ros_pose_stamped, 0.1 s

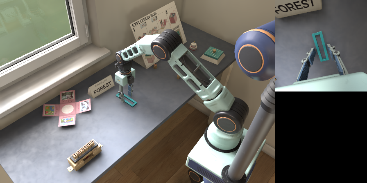R 599 -43 33, 0 0 -100, -6 -100 0, 51. Base. Camera -90 722 1108, 44 -55 -71, -78 -62 0
pose: {position: {x: 0.5986, y: -0.0426, z: 0.0334}, orientation: {x: 1.000, y: -0.028, z: 0.000, w: 0.001}}
gripper: {position: 0.0508}
base: {forward: 0.0000, left: 0.0000, turn_left: 0.000}

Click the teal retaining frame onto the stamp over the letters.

pose: {position: {x: 0.5986, y: -0.0426, z: 0.0245}, orientation: {x: 1.000, y: -0.029, z: 0.001, w: 0.001}}
base: {forward: -0.0001, left: 0.0000, turn_left: 0.000}
